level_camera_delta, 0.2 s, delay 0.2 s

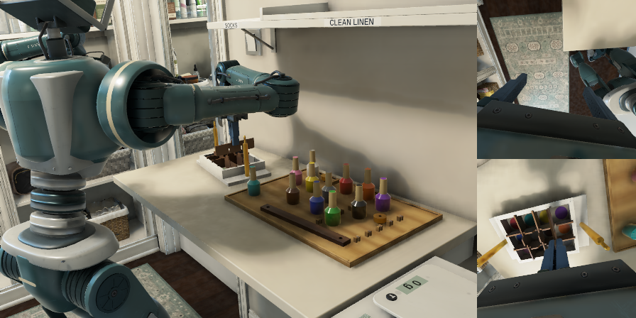R -40 379 1306, 0 100 0, 44 0 -90, 2. L -494 251 1371, 0 100 0, 30 0 -95, 110. Base. Camera 483, -2 32 95, 100 8 0

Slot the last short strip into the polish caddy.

R500504500500500500498 L500500500
